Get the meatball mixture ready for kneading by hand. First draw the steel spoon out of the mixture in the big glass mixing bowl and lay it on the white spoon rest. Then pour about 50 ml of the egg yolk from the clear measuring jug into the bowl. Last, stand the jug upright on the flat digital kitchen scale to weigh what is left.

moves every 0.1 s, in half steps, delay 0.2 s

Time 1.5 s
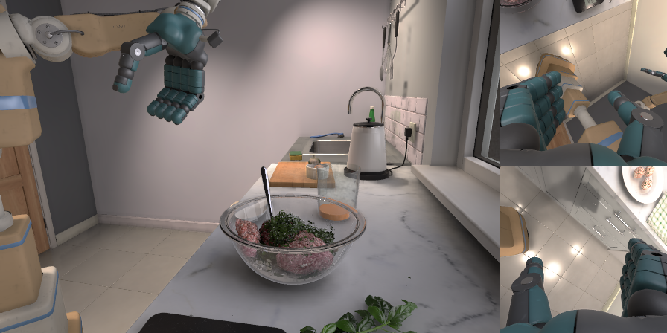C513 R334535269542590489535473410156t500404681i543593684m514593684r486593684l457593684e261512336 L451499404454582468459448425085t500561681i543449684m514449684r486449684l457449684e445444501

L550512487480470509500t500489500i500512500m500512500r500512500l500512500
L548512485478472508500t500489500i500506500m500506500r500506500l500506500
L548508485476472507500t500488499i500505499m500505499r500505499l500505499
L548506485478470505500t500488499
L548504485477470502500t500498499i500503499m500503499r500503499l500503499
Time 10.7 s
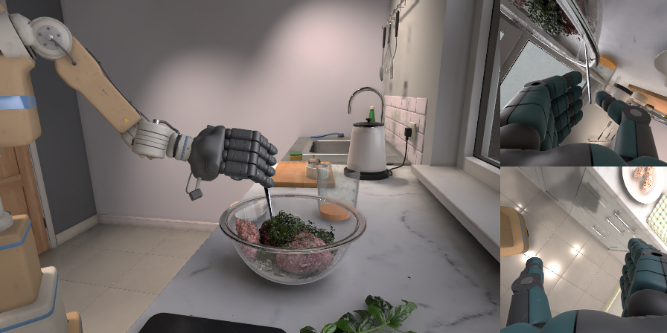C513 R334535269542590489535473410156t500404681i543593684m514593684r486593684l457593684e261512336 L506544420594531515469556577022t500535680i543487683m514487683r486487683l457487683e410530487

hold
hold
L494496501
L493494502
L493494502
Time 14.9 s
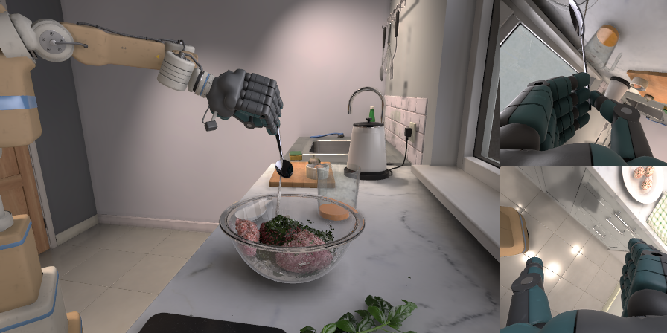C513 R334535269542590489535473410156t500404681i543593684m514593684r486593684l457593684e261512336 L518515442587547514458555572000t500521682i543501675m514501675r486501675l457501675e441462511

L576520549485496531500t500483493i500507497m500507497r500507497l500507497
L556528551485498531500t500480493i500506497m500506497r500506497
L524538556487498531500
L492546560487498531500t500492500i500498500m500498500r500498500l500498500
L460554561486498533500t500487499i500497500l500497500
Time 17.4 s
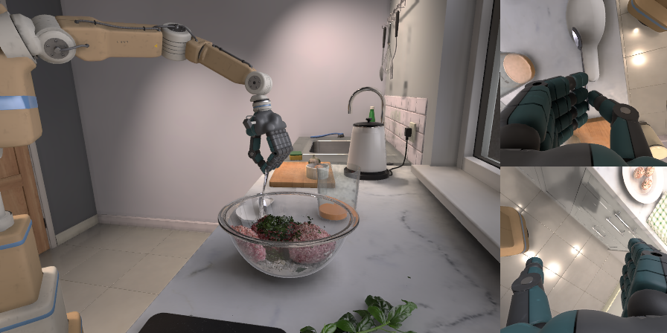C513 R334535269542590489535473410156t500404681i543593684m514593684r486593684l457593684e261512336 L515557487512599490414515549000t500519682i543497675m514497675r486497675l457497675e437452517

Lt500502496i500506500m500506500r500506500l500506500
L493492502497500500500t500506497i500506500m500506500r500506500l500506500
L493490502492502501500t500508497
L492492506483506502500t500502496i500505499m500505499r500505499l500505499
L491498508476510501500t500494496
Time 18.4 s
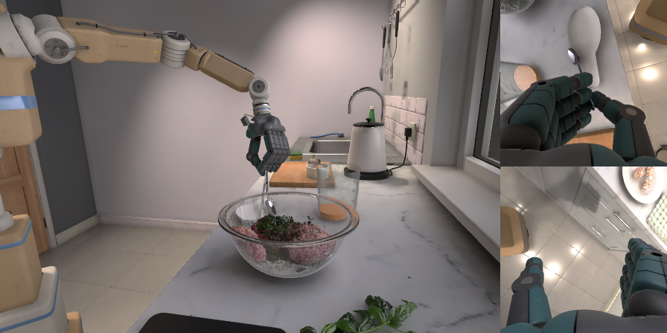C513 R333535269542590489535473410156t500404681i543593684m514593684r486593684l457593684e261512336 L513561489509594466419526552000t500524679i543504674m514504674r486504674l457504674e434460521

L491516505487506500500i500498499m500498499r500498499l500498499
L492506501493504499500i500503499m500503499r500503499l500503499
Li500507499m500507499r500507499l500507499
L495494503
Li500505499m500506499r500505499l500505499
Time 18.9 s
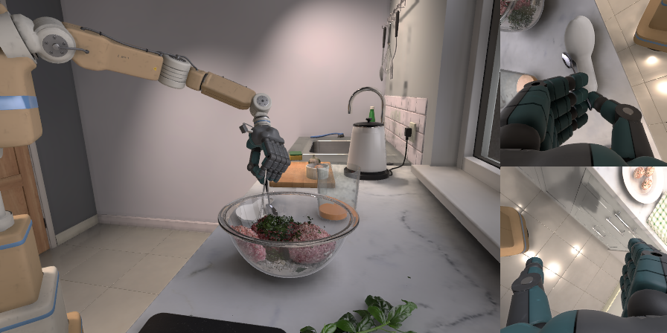C513 R334535269542590489535473410156t500404681i543593684m514593684r486593684l457593684e261512336 L511569490504586449422535552000t500518679i543498674m514498674r486498674l457498674e432476520

Li500507498m500507498r500507498l500507498
Li500508497m500508497r500508497l500508497
Li500508497m500509497r500508497l500508497
Li500508496m500509496r500508496l500508496
Li500507495m500508495r500507495l500507495
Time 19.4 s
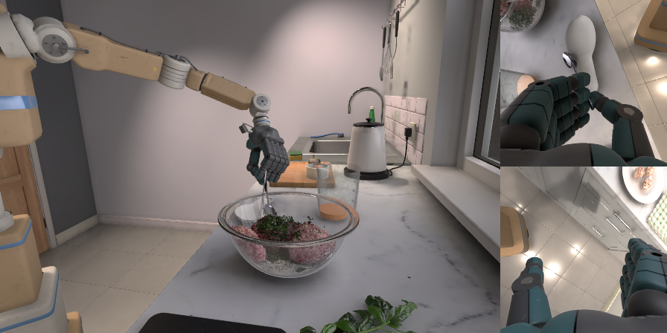C513 R334535269542590489535473410156t500404681i543593684m514593684r486593684l457593684e261512336 L511568491505586449422535552000t500522680i543502675m514502675r486502675l457502675e432476520

L494496501503498503500
L496496499505494504500
L497496500506490508500
L497496500510484513500
L497496500510480516500
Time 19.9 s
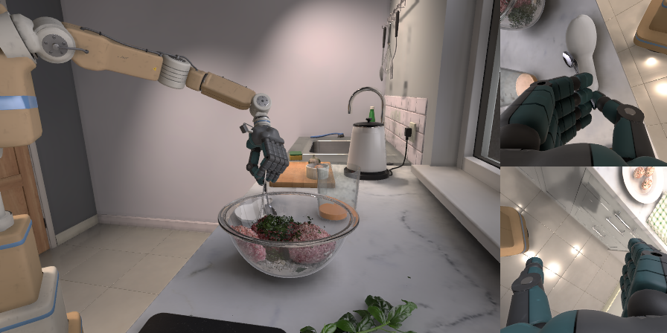C513 R334535269542590489535473410156t500404681i543593684m514593684r486593684l457593684e261512336 L511568490505586450421534551000t500525680i543505673m514505673r486505673l457505673e433475520

L498494499510480516500i500494502m500494502r500494502l500494502
L499496502512480517500i500491504m500491504r500491504l500491504
L499496502513480516500i500490504m500490504r500490504l500490504
L500496500514480514500i500493503m500493503r500493503l500493503
L498496499517480511500i500498501m500498501r500498501l500498501
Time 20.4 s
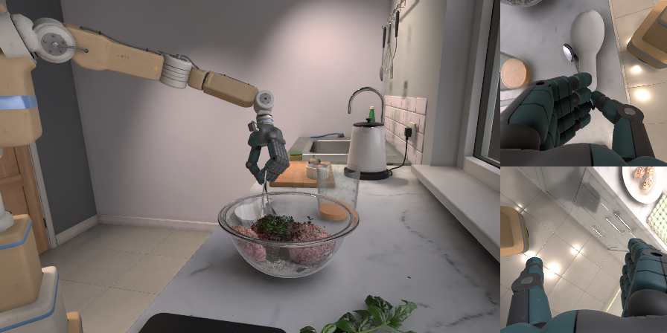C513 R334535269542590489535473410156t500404681i543593684m514593684r486593684l457593684e261512336 L512569491500591458409517538000t500522680i543501674m514501674r486501674l457501674e435476516

L497496497519482508500i500505499m500505499r500505499l500505499
L496496499521484507500
L496496499522484505500
L496498499523482506500i500509495m500509495r500509495l500509495
L498498499525482505500i500512493m500511493r500512493l500512493
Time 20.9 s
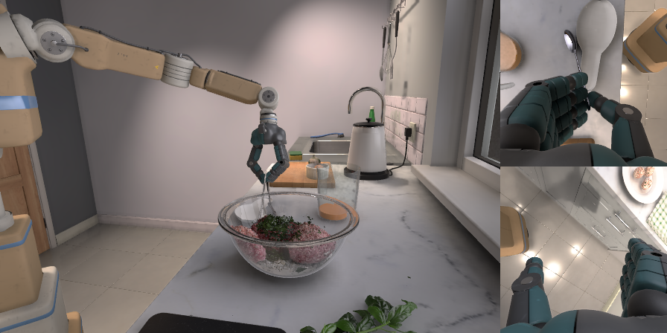C513 R333535269542590489535473410156t500404681i543593684m514593684r486593684l457593684e261512336 L513569490496596472402503522000t500519679i543498676m514498676r486498676l457498676e437476514

L498498499525484505500m500512493
L497498500526488503500i500511493m500511493r500511493l500511493
L496498499527490502500i500510494m500510494r500510494
L494498501527490499500i500508495m500508495r500508495
L496496499528492497500
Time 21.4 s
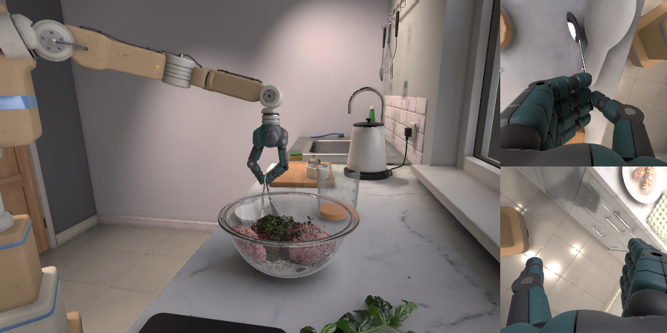C513 R334535269542590489535473410156t500404681i543593684m514593684r486593684l457593684e261512336 L513570490495600493400495506000t500524680i543504673m514504673r486504673l457504673e439477510

L497496500531492497500
L496498499530492499500
L496500499528494497500i500492505m500492505r500492505l500492505
L494500501527496499500i500488507m500488507r500488507l500488507
L494498501521496499500i500488507m500488507r500488507l500488507
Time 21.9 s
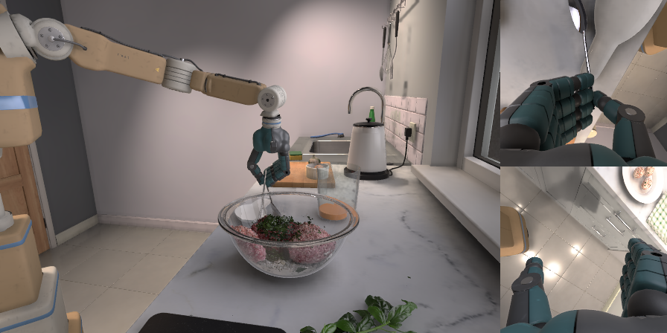C513 R333535269542590489535473410156t500404681i543593684m514593684r486593684l457593684e261512336 L514570490496598519400496497000t500527681i543507671m514507671r486507671l457507671e441482504

L493498499513498500500i500490505m500490505r500490505l500490505
L494496501506500499500i500498501m500498501r500498501l500498501
L494496501503500500500i500506497m500506497r500506497l500506497
hold
hold
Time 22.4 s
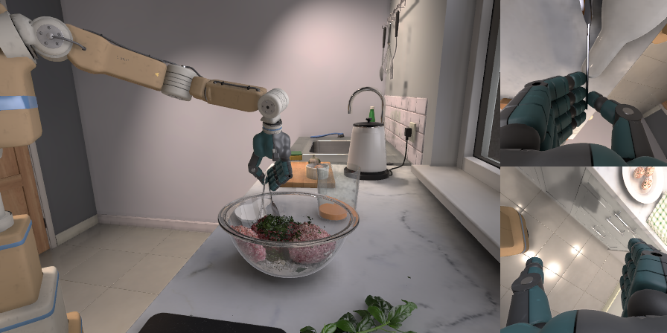C513 R334535269542590489535473410156t500404681i543593684m514593684r486593684l457593684e261512336 L514570489496594534400498493000t500518678i543493679m514493679r486493679l457493679e441487499

Li500512493m500512493r500512493l500512493
Li500512493m500512493r500512493l500512493
Li500512493m500512493r500512493l500512493
L496496502i500512493m500512493r500512493l500512493
Li500511493m500511493r500511493l500511493
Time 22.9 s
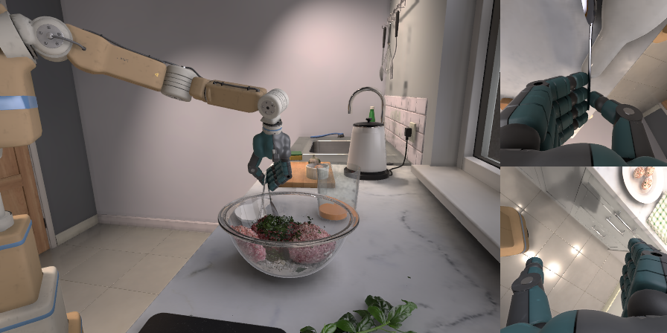C513 R333535269542590489535473410156t500404681i543593684m514593684r486593684l457593684e260512336 L514570489496594534400498493000t500521679i543499676m514499676r486499676l457499676e441487498

Li500510494m500510494r500510494l500510494
hold
hold
L496492502493500499500
L496490502487500500500
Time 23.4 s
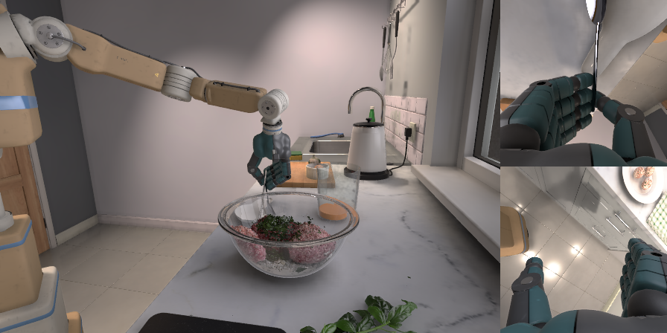C513 R334535269542590489535473410156t500404681i543593684m514593684r486593684l457593684e260512336 L514570489496594534400498493000t500524680i543506672m514506672r486506672l457506672e441487498

L496488505483500499500
L495490503478500498500
L496488502478500498500
L494490501484500500500
L494492501492500501500
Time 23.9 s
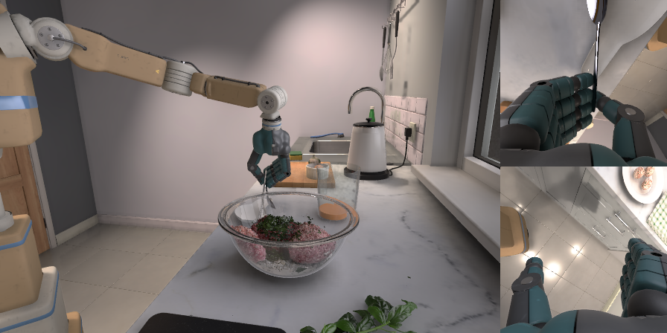C513 R334535269542590489535473410156t500404681i543593684m514593684r486593684l457593684e260512336 L514569489497597523400498494000t500525680i543506672m514506672r486506672l457507672e441482504

hold
hold
hold
L496496502498504499500
L499498502497512500500
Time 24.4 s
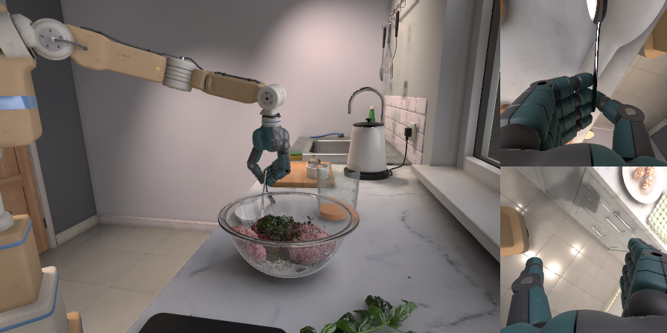C513 R334535269542590489535473410156t500404681i543593684m514593684r486593684l457593684e261512336 L514569489496599516400497494000t500525680i543507672m514506672r486506672l457507672e440480506

L500502500496520502500
L501504498495526503500
L500504500496528505500
L501504498495528503500
L501504498495528503500
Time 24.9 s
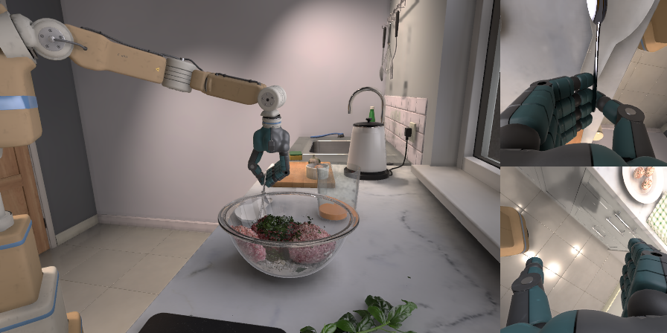C513 R333535269542590489535473410156t500404681i543593684m514593684r486593684l457593684e261512336 L515570489497599513400496508000t500525680i543507672m514507672r486506672l457507672e440481505

L502506501495526503500
L502510501497522503500
L499514502500514503500
L497520500503506503500
L494522501503502503500
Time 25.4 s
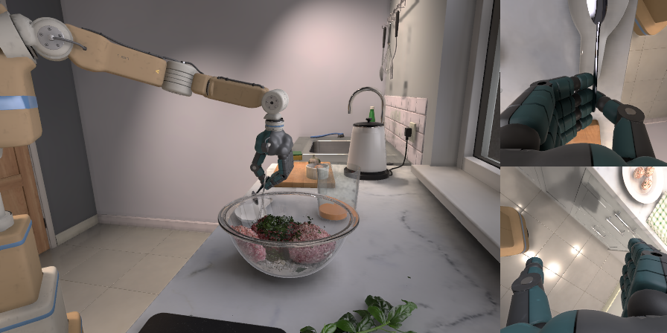C513 R333535269542590489535473410156t500404681i543593684m514593684r486593684l457593684e260512336 L516573489495599511406492533000t500525680i543507672m514507672r486506672l457507672e441484502

L494516501
L496508502503498500500
hold
L494496501500500500500
hold
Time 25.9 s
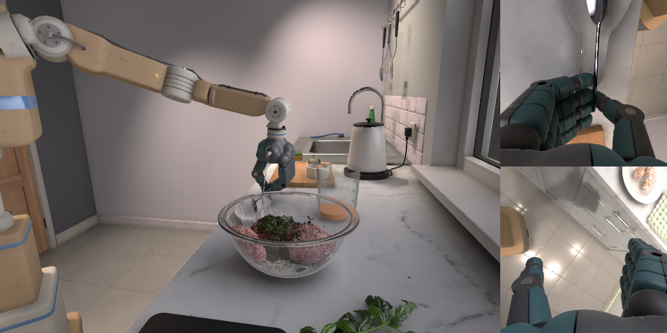C513 R334535269542590489535473410156t500404681i543593684m514593684r486593684l457593684e260512336 L516579489493599513407489535000t500525680i543507672m514507672r486506672l457507672e442489495

hold
Lt500509500i500492505m500492505r500492505l500492505
Lt500512499i500488506m500488506r500488506l500488506
Li500488507m500488507r500488507l500488507
Lt500512499i500491505m500490505r500490505l500491505
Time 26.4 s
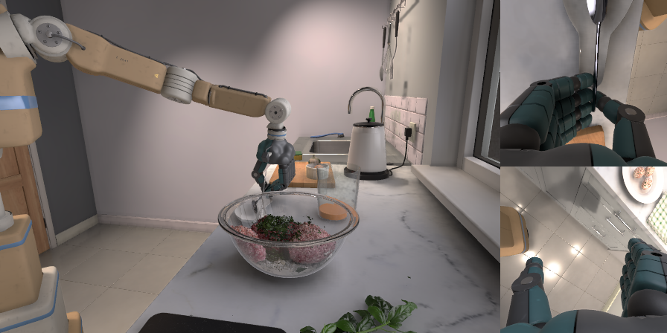C513 R333535269542590489535473410156t500404681i543593684m514593684r486593684l457593684e260512336 L516579488493599514407489535000t500527680i543504673m514504673r486504673l457504673e442489495

Lt500505500i500497503m500497503r500497503l500497503
Lt500501500i500499502m500499502r500499502l500499502
Li500499502m500499502r500499502l500499502
Lt500498501i500498503m500498503r500498503l500498503
Lt500498501l500498502
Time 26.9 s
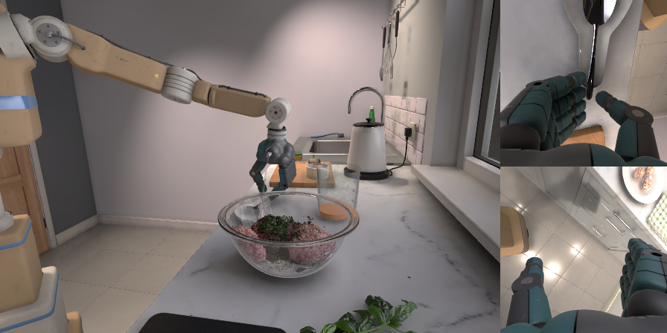C513 R334535269542590489535473410156t500404681i543593684m514593684r486593684l457593684e260512336 L516579488493599514407489535017t500537679i543494680m514494680r486494680l457494680e442489495

Li500497502m500497502r500497502l500497502
Li500496502m500496502r500496502l500496502
Li500495502m500495502r500495502l500495502
Li500495502m500495502r500495502l500495502
Li500496501m500496501r500496501l500496501
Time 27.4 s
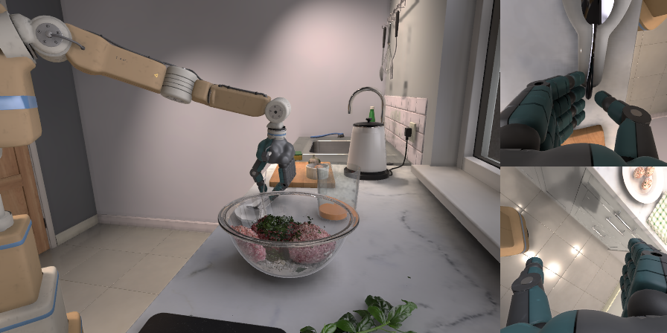C513 R333535269542590489535473410156t500404681i543593684m514593684r486593684l457593684e261512336 L516579489493599513407489535018t500535680i543492682m514491682r486491682l457491682e442489495

Li500497500m500497500r500497500l500497500
Li500499499m500499499r500499499l500499499
Li500502498m500502498r500502498l500502498
Li500504498m500504498r500504498l500504498
Li500505498m500505498r500505498l500505498
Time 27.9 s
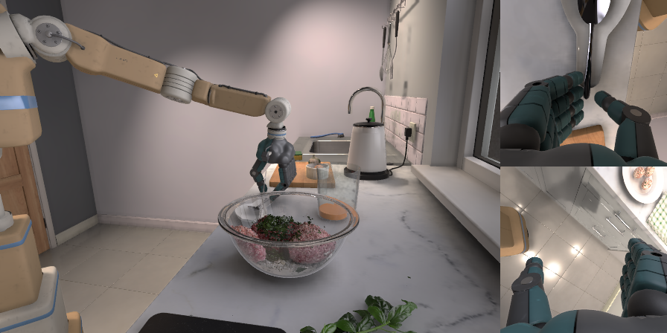C513 R334535269542590489535473410156t500404681i543593684m514593684r486593684l457593684e261512336 L516579489493599513407489536020t500535680i543489682m514489682r486489682l457489682e442489495

Li500505499m500505499r500505499l500505499
Li500501501m500501501r500501501l500501501
Li500498502m500498502r500498502l500498502
hold
hold
hold
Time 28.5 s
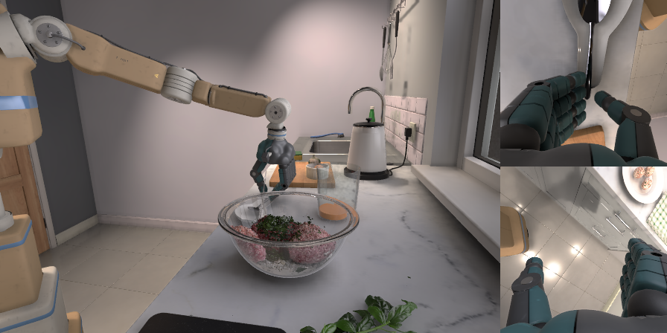C513 R333535269542590489535473410156t500404681i543593684m514593684r486593684l457593684e260512336 L516579488493599513407489535016t500535680i543493682m514493682r486493682l457493682e442489495

Li500497500m500497500r500497500l500497500
hold
Li500496500m500496500r500496500l500496500
hold
hold
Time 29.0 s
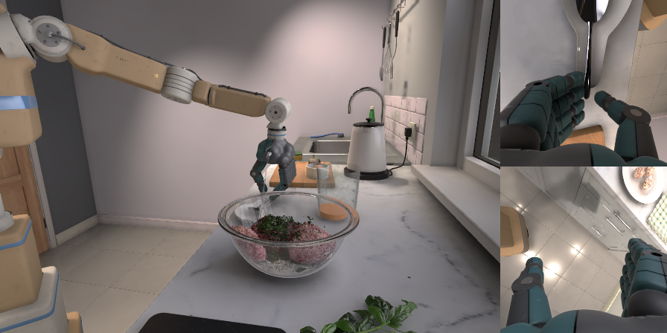C513 R333535269542590489535473410156t500404681i543593684m514593684r486593684l457593684e260512336 L516579489493599513407489535018t500535680i543490682m514490682r486490682l457490682e442489495

Li500500501m500500501r500500501l500500501
Li500503501m500503501r500503501l500503501
Li500505501m500505501r500505501l500505501
Li500506500m500506500r500506500l500506500
Li500502499m500502499r500502499l500502499
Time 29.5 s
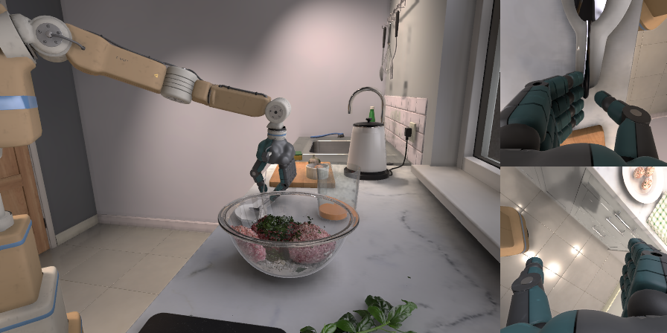C513 R333535269542590489535473410156t500404681i543593684m514593684r486593684l457593684e261512336 L516579488493599513407489535019t500535680i543490683m514490683r486490683l457490683e442489495

Li500499499m500499499r500499499l500499499
hold
Li500498500m500498500r500498500l500498500
hold
Li500499500m500499500r500499500l500499500
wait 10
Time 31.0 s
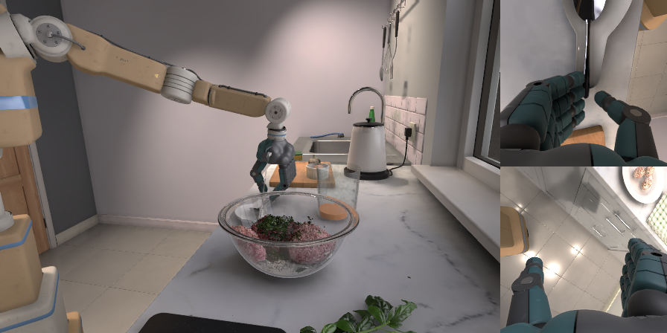C513 R334535269542590489535473410156t500404681i543593684m514593684r486593684l457593684e260512336 L516579488493599514407489535018t500535680i543491682m514491682r486491682l457491682e442489495

hold
hold
hold
hold
hold
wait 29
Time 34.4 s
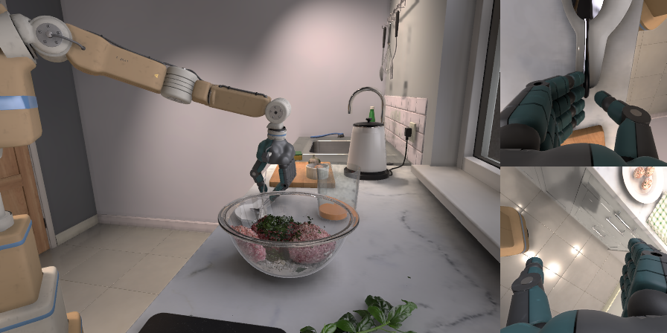C513 R334535269542590489535473410156t500404681i543593684m514593684r486593684l457593684e260512336 L516579488493599514407489535018t500535680i543491682m514491682r486491682l457491682e442489495

L494488501t500496500i500485501m500485501r500485501l500485501
L494478501t500501500i500477501m500477501r500477501l500477501
L493464502t500507500i500480501m500480501r500480501l500480501
L494454501t500514500i500480501m500480501r500480501l500480501
L500442497500496497500t500518500i500480501m500480501r500480501l500480501
L504436493499492494500t500521500i500478501m500478501r500478501l500478501
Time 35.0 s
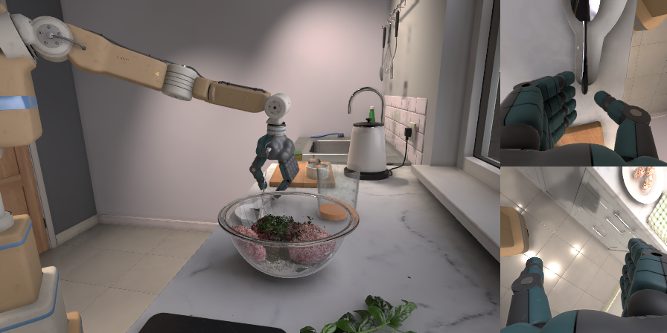C513 R334535269542590489535473410156t500404681i543593684m514593684r486593684l457593684e260512336 L516575489493599514407489535039t500536680i543472683m514472683r486472683l457472683e442487497

L512434489498486490500t500522500i500476500m500476500r500476500l500476500
L520436482496480489500t500522499i500476499m500476499r500476499l500476499
L525438476494474485500t500522499i500477499m500477499r500477499l500477499
L528438472494470482500t500521499i500481499m500481499r500481499l500481499
L526440472494468482500t500521500i500486500m500486500r500486500l500486500
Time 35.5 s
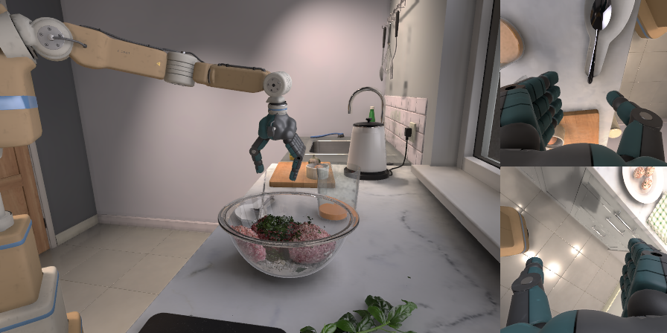C513 R333535269542590489535473410156t500404681i543593684m514593684r486593684l457593684e260512336 L521558485500599511403497523096t500562681i543440684m514440684r486440684l457440684e443476503

L523442469494470482500t500521500i500482500m500482500r500482500l500482500
L520442470494470482500t500520500i500485501m500485501r500485501l500485501
L515444469494470482500
L513450469491470482500i500495501m500495501r500495501l500495501
L511454468491470482500t500504499i500495499m500495499r500495499l500495499
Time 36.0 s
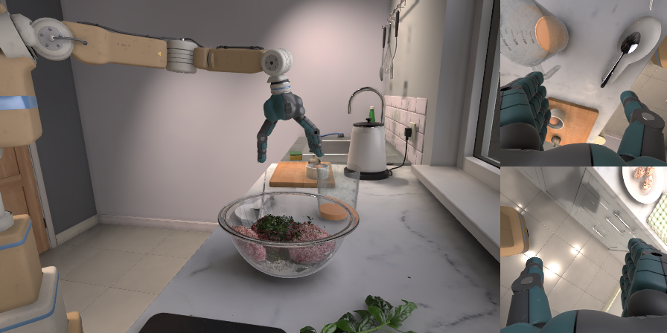C513 R334535269542590489535473410156t500404681i543593684m514593684r486593684l457593684e260512336 L530543476514599508401515492151t500590681i543413684m514413684r486413684l457413684e444466504

L507458469493468484500t500502500
L504462470493468484500
L501470470494470482500i500498500m500498500r500498500l500498500
L499476473494470482500
L499482476492470481500
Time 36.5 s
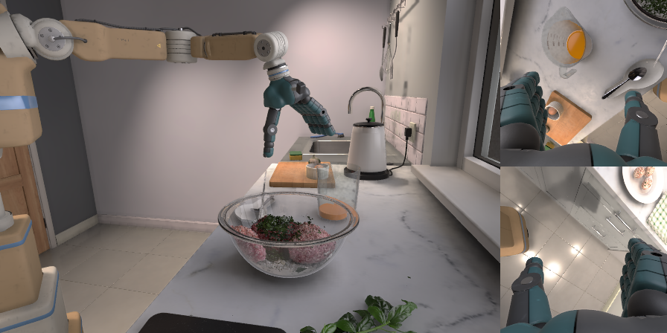C513 R334535269542590489535473410156t500404681i543593684m514593684r486593684l457593684e260512336 L534532466528596508412529462156t500597680i543408683m514408683r486408683l457408683e444459505

L498490477494470479500
L495496481494472479500
L495500481494472479500
L494504482492472478500
L494506482491474477500
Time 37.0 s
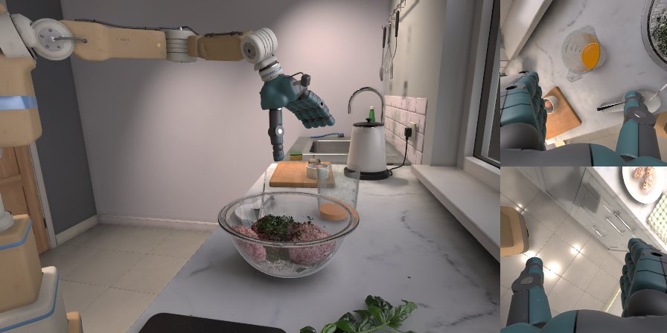C513 R334535269542590489535473410156t500404681i543593684m514593684r486593684l457593684e260512336 L535530459543590512433540438156t500597680i543407684m514407684r486407684l457407684e444458506

L493508486489474475500
L493508486489476475500
L493508486488476477500
L491508485485476477500
L489508488482478478500
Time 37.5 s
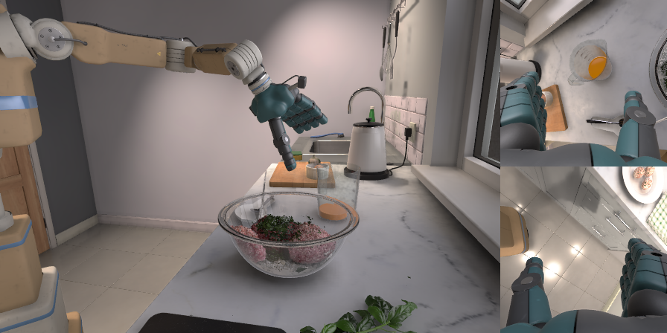C513 R333535269542590489535473410156t500404681i543593684m514593684r486593684l457593684e260512336 L534533454558580517461545420156t500597680i543407684m514407684r486407684l457407684e443466506

L488510490482478478500
L486510491481478479500
L486508491480478481500
L485508496478478482500
L484510494477478484500
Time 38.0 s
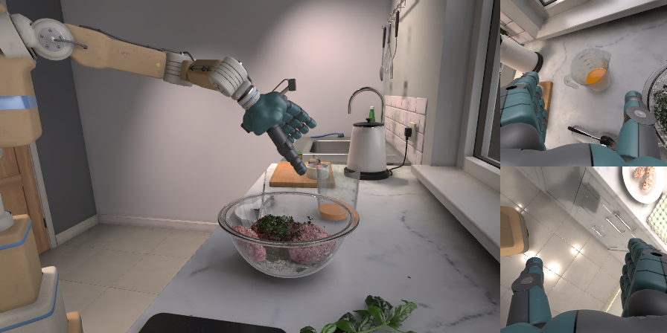C513 R333535269542590489535473410156t500404681i543593684m514593684r486593684l457593684e261512336 L532536450569570518489535407156t500597680i543407684m514407684r486407684l457407684e441476507

L485508496479482485500
L487506497483486486500
L489502501488490490500
L492500501491494495500
hold
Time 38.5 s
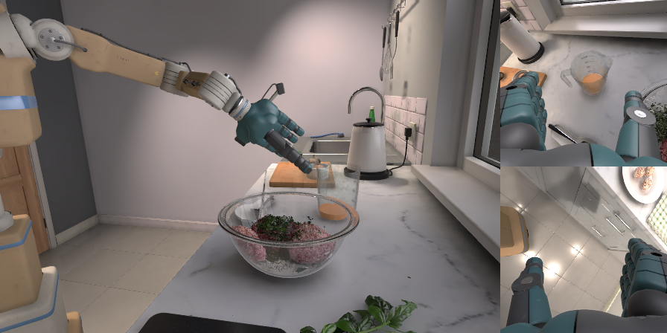C513 R333535269542590489535473410156t500404681i543593684m514593684r486593684l457593684e261512336 L529540448575564518510516402156t500597680i543407684m514407684r486407684l457407684e438484507

L496496502500498500500
hold
hold
hold
hold
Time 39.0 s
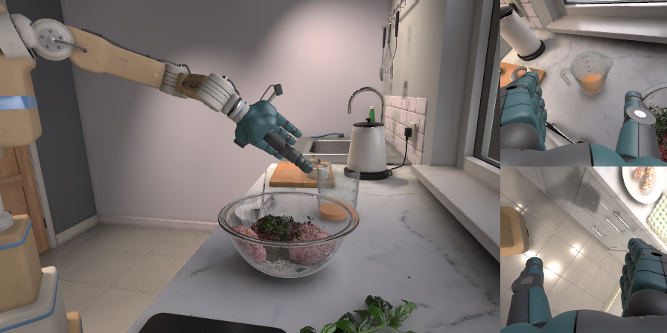C513 R334535269542590489535473410156t500404681i543593684m514593684r486593684l457593684e261512336 L529540448575563518512514402156t500597680i543407684m514407684r486407684l457407684e438485507

L497494503
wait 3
Lt500501499i500498499m500498499r500498499l500498499
Lt500508495i500491495m500491495r500491495l500491495
Lt500518488i500483490m500483490r500483490l500483490
Lt500523484i500479487m500479487r500479487l500479487
Lt500522484i500483489m500483489r500483489l500483489
Lt500516488i500486490m500486490r500486490l500486490
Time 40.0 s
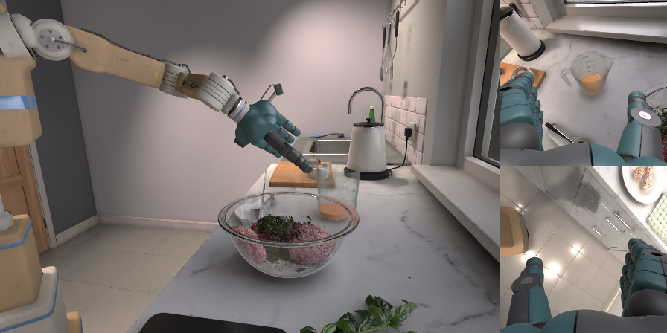C513 R334535269542590489535473410156t500404681i543593684m514593684r486593684l457593684e261512336 L529540448575563518512514402156t500605675i543396678m514396678r486396678l457396678e438485508

Lt500509492
hold
hold
hold
L506502505498500499500t500499501i500501501m500501501r500501501l500501501
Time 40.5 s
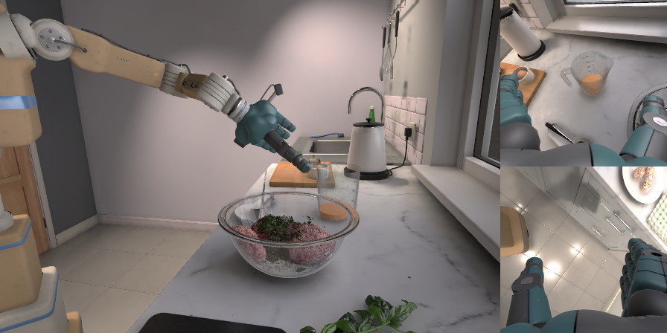C513 R333535269542590489535473410156t500404681i543593684m514593684r486593684l457593684e261512336 L529540448575563518512514402156t500622662i543379666m514379666r486379666l457379666e438485508

L516512508496498499500t500493506i500508504m500508504r500508504l500508504
L534528512491496498500t500488510i500513508m500513508r500513508l500513508
L549538517488494498500
L559548520487494497500t500495503i500499499m500499499r500499499l500499499
L562550520487494497500t500488508i500503501m500503501r500503501l500503501
